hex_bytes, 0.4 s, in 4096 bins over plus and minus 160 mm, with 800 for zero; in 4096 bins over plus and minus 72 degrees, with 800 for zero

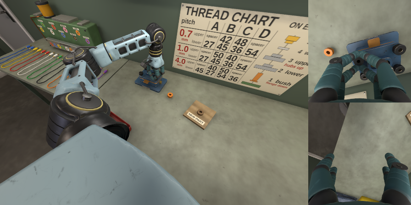R 406 245 -36, -1 100 -1, -4 1 100, 112, tips 19 -66 131, 19 66 131, -19 66 131, -19 -66 131. L 6 426 510, 0 100 0, -70 0 71, 0, tips 19 5 131, 19 -7 131, -19 -6 131, -19 5 131. Base. Head 47 52. Camera 514, 0 79 61, 100 0 0

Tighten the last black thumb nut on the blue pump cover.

8008008008008008000008008008008008008008008008008008008008027F68068037FFDAAFFF8007F37FA8008147F480080D7F98007F47F4800800800800800
